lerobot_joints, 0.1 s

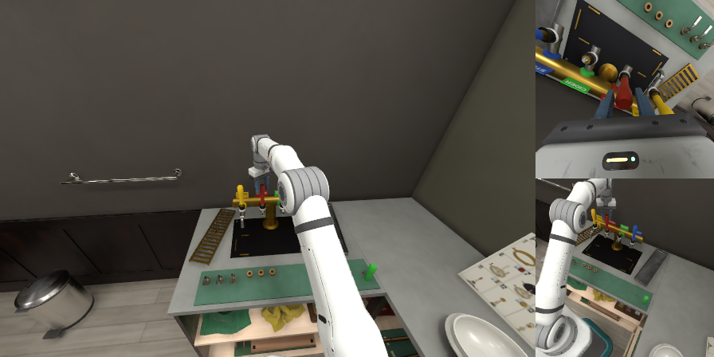R joints -24 47 53 0 80 157, 689 279 320, 0 0 -100, -73 68 0, 37. Torso joints 552. Base. Camera 13 162 806, 84 11 -53, 13 -99 0
{"j1.pos": -23.9, "j2.pos": 46.6, "j3.pos": 53.4, "j4.pos": -0.1, "j5.pos": 80.1, "j6.pos": 156.8, "grip.pos": 34, "t1.pos": 552.3, "forward.pos": 0.0, "left.pos": 0.0, "turn_left.pos": 0.0}

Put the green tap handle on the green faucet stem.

{"j1.pos": -23.9, "j2.pos": 46.2, "j3.pos": 51.7, "j4.pos": -0.1, "j5.pos": 82.2, "j6.pos": 156.8, "grip.pos": 34, "t1.pos": 552.4, "forward.pos": 0.1, "left.pos": 0.0, "turn_left.pos": 0.0}
